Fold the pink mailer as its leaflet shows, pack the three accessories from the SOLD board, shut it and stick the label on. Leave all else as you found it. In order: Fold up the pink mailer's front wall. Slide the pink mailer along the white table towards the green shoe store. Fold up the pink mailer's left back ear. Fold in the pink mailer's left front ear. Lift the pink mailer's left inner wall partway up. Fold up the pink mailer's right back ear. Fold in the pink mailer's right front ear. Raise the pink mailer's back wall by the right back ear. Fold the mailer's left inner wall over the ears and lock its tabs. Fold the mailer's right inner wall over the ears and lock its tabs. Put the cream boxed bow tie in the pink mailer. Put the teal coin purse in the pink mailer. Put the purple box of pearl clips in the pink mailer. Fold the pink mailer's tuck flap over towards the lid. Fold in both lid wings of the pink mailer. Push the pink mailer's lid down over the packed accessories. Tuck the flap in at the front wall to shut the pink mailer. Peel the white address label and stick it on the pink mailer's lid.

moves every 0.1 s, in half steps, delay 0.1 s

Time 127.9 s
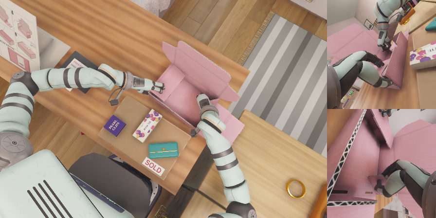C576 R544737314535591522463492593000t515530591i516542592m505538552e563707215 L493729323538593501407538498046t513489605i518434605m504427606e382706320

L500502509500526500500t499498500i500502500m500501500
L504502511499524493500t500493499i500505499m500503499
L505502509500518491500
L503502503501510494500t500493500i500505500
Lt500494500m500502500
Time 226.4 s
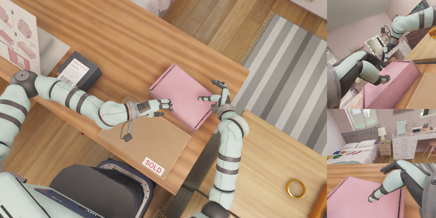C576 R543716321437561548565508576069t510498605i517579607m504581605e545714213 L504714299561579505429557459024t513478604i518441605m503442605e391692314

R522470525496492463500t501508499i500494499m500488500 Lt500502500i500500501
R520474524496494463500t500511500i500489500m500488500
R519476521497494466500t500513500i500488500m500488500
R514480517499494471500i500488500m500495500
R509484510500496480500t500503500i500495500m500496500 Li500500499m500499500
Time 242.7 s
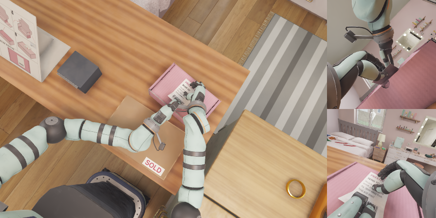C576 R526725323468584545564484575025t514521605i517559606m504559605e519706213 L515723309555553564464585461000t513468604i517457604m504457606e409711280

Rt498498500
Rm499499500
Li500501500
Rt497498500 L498494499t500499500m500501500
Rm499499500 Lt500501500i500499500m500499500
Rt497497500 L498492499t500501500i500498500m500498500
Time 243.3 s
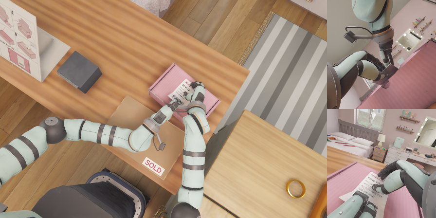C576 R526725323468584545564484575026t514521604i517559606m504559605e519706213 L515723309555553564464585461000t512468604i517457604m504457606e409711280

Lt500502500i500497500m500497500
Lt500502500i500497500m500497500
L496496498t500505499i500494500m500493499
Rt497497501 L496496498t500509499i500491500m500489499
Rm499498501 Lt500508499i500492501m500491500
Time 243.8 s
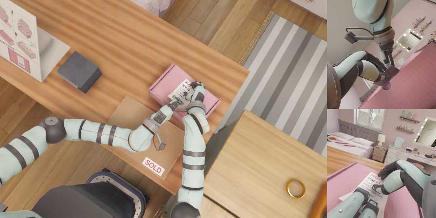C576 R526725323468584545564484575026t513520604i517559606m503559605e519706213 L515722309555553564464585461007t513473605i517453604m504453606e409711280

Lt500506499
R499508497t496497501 L497496497
L495496496
Rt496497500m500499500
Lt500499500
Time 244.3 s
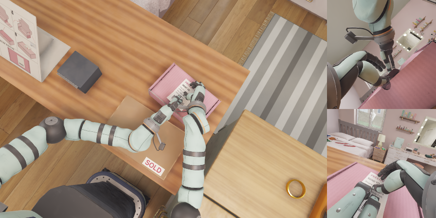C576 R526725323468583545564484575026t513520605i517559606m503558606e519706213 L515722309555553564464585461023t513481604i517445605m504445606e408711280

Rt496496500 L497496497
Rt496496500 L497496497t500498500
Lt500497500
Lt500497500
hold
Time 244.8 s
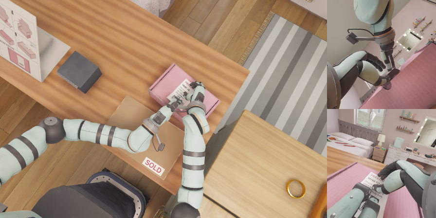C576 R526725323468583545564484575026t513520604i517559606m503559605e519706213 L515722309555553564464585461021t513479604i517445605m504445606e408711280

hold
Rt495495500
hold
L502498501
hold
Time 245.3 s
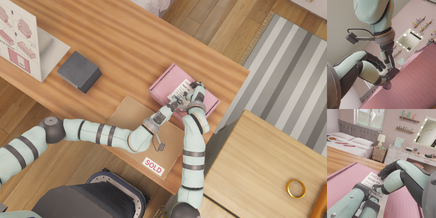C576 R526725323468583545564484575026t513520604i517559606m503559605e519706213 L515722309555553564464585461020t513477604i517445605m504445606e408711280

hold
hold
L489496491
L482496481
Rt494495501 L477494477
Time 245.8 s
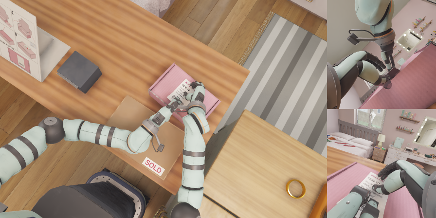C576 R526725323468583545564484575026t513520604i517559606m503559605e519706213 L514722307555553564464585461020t513477604i517445605m504445606e408711280

R499506497m500500501 L474492474e481510503
R498494495 L465486465e474512504
R493484490 L452482464497500501500e463516504
R482484477 L433476488490498507500e445510515
R470492463t501501500m500500499 L416474513486498511500e427498527
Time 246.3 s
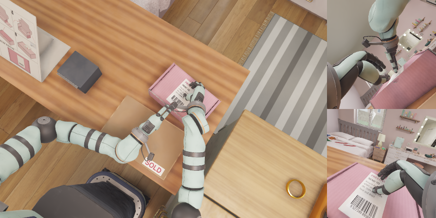C576 R525723321468584544564485575030t508516605i517559606m503559606e520708212 L501719300554556563462583458020t513477604i517445605m504445606e396716282

R466500459t504503499 L414476526484498511500e426490529
R468504464500500500500t505504500 L424480528487498510500
R480510476 L449486521490498507500
R491516490t502501500 L473490512494500504500
L489496504
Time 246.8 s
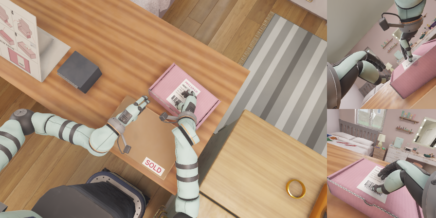C576 R518725314469584545564484575027t513519605i517559606m503559605e520714206 L485715306549566557457575449020t513477604i517445605m504444606e382714287

R499506497
hold
Rt498499500
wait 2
R503482497t497498500
R508460491
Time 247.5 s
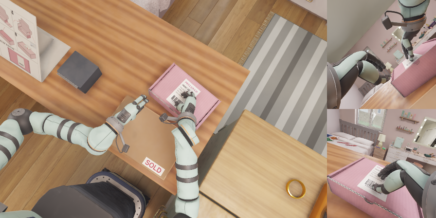C576 R519724314468584544564485575026t513520604i517559606m503559605e520714205 L484715306549567556456574449020t513477604i517445605m504444606e381714288

R528448471t499499500
R549448452t501500500
R561450441
R561454440
R556458446
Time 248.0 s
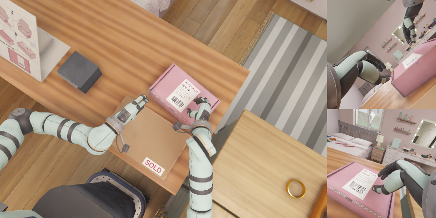C576 R532711301468584545564484575027t512519604i517559606m503559605e529710197 L485715306549567556456574449020t513477604i517445605m504444606e381714288

R546464455
R531474470
R516482483
R506490492
hold
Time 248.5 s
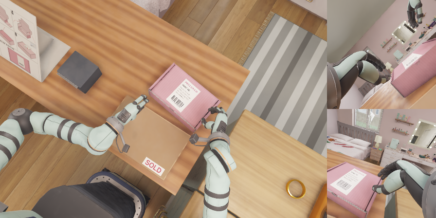C576 R539705294468584544564484575027t513519604i517559606m503559605e534708191 L485715306549567556456574449020t513477604i517445605m504444606e381714288

hold
hold
hold
hold
hold
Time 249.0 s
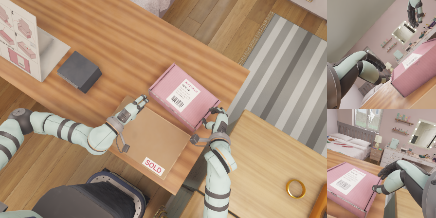C576 R540705294468584544564485575027t513519604i517559606m503559605e534707191 L485715306549567556456574449020t513477604i517445605m504444606e381714288

hold
hold
hold
hold
hold
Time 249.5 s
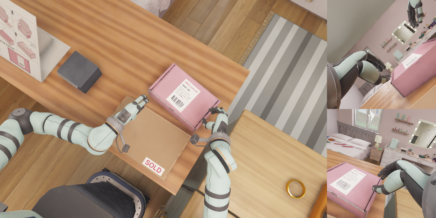C576 R540705294468584544564485575027t513519604i517559606m503559605e534707191 L485715306549567556456574449020t513477604i517445605m504444606e381714288

done
